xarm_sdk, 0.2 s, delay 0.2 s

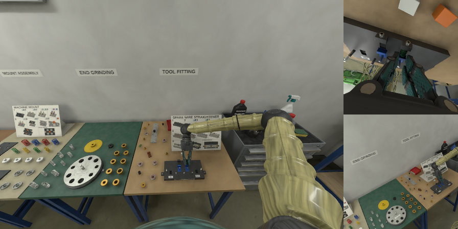R 559 -272 943, -53 14 -84, -26 -97 0, 19. Base. Head -17 36. Camera 134 -27 1700, 78 -24 -58, -29 -96 0
arm.set_servo_cartesian([559.0, -272.3, 943.2, 179.9, 33.0, -15.0])
arm.set_gripper_position(141)
base.move(0.0, 0.0, 0.0)
head.move(-17.1, 35.6)

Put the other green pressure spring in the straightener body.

arm.set_servo_cartesian([590.8, -236.2, 965.4, 180.0, 32.9, -17.1])
base.move(-0.2, 0.0, 0.0)
head.move(-17.0, 35.6)
